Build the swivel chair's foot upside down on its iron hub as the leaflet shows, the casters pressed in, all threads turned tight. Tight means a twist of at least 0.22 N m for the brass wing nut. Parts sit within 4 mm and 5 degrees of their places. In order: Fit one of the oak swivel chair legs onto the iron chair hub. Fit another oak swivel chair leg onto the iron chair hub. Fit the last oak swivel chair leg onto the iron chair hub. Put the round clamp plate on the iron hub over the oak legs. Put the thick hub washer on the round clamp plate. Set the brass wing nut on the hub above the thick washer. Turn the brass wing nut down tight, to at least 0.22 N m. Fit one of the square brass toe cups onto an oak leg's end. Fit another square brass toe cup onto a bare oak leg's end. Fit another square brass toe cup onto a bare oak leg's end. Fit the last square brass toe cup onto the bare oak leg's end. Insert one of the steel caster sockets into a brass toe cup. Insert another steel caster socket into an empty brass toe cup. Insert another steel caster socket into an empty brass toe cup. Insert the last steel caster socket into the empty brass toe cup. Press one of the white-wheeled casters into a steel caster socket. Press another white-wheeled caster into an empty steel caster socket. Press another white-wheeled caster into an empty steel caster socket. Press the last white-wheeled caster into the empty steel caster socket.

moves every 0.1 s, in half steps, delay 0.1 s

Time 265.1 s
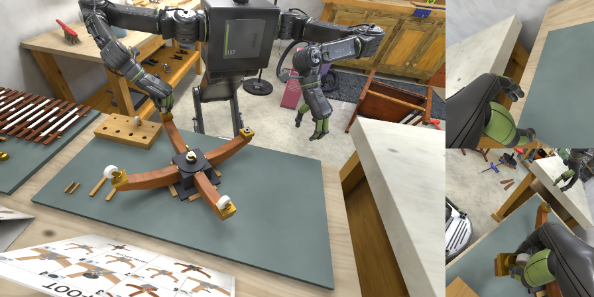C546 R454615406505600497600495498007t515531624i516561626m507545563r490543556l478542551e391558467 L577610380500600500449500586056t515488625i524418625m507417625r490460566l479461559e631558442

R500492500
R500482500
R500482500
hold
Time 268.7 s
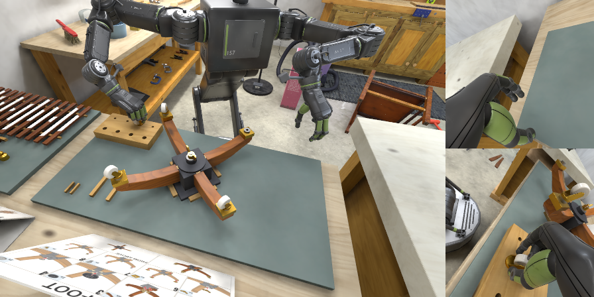C546 R422640420500600500597500474010t516530625i515565626m507543574r490541566l479539560e393559489 L577610379500600500449500586056t515488625i524418625m507417625r490460566l479461559e631558442

Rt499505500i500494500
Rt500504499i500495499
Rt502512496i502489496m500500498r500500497l500500498
Rt502519493i503482493m500500497l500500497
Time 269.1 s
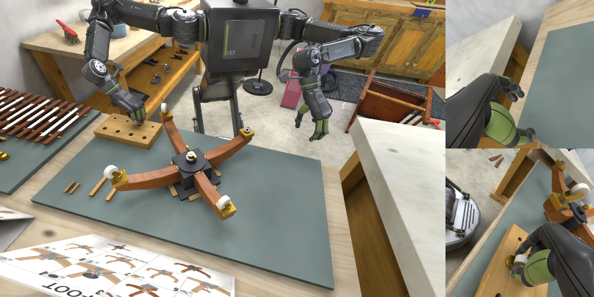C546 R422640420500600500597500474007t515531625i515563626m507543573r490541566l479539559e393559489 L577610379500600500449500586056t515488625i524418625m507417625r490460566l479461559e631558442

R500492500t502520493i503481493m500500497r500500497
R501472502t502521493i504480493m500500497r500500497l501500497
R503450501t502520493m500500497r500500497e505496516
R506432501i503480493m500500497r500500497l501501498e507492522
